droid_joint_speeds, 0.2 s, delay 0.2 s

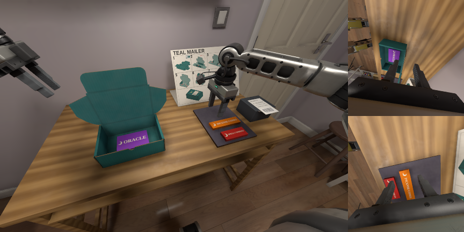R joints 89 60 -85 97 -90 93 -53, 458 -310 115, 0 1 -100, 100 1 0, 61. L joints 95 36 -69 59 -79 106 -61, 548 233 249, -3 -34 -94, 100 1 -4, 40. Torso joints 353. Base. Head -17 41. Camera 120 -25 434, 72 -22 -66, -29 -96 0

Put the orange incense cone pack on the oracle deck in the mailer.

[-0.13, 0.15, -0.03, -0.15, -0.05, -0.15, -0.29, 0.44, 0.00, 0.00, 0.00, 0.00, 0.00, 0.00, 0.00, 0.64, 0.000, 0.000, 0.000, 0.00, 0.00, 0.00]
